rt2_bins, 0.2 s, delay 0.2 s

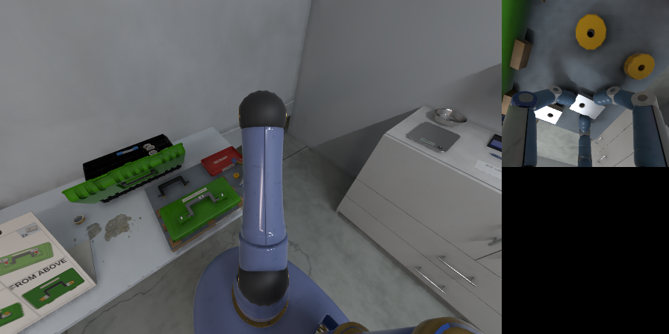R 388 -291 22, 0 -1 -100, -13 -99 1, 31, tips 0 -24 132, 19 10 133, -22 11 132. Base. Camera -2 96 724, 49 -47 -73, -69 -72 0

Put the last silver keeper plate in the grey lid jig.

0 128 128 128 128 128 130 199 128 126 129 133 129 130 122 129 130 128 128 128
